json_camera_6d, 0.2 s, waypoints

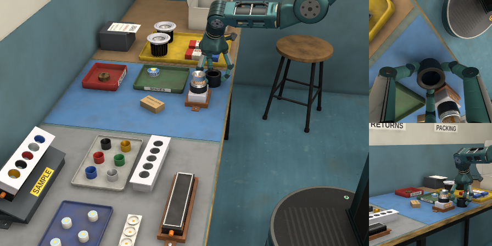R 97 -157 1426, 2 87 50, 17 49 -86, 52, tips 0 -34 152, 29 17 152, -30 17 152. Base. Camera 736, 0 -81 -59
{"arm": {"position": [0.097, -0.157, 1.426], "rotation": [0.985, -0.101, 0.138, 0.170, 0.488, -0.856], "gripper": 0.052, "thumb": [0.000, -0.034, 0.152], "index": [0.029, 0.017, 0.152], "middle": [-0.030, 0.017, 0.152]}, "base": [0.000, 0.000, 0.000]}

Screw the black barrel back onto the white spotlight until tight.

{"arm": {"position": [0.096, -0.158, 1.425], "rotation": [0.985, -0.101, 0.138, 0.170, 0.488, -0.856], "gripper": 0.035, "thumb": [0.000, -0.019, 0.146], "index": [0.010, 0.006, 0.144], "middle": [-0.009, 0.005, 0.144]}, "base": [0.000, 0.000, 0.000]}
